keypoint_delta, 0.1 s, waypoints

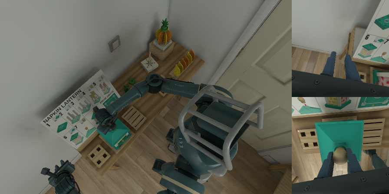R -191 1010 241, 0 100 0, 55 0 84, 30. L -431 990 42, -50 74 44, 67 1 75, 22. Base. Camera 1247, 0 92 39, 100 -1 0

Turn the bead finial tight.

R500501500487499529513499471 L501500501 B500500500
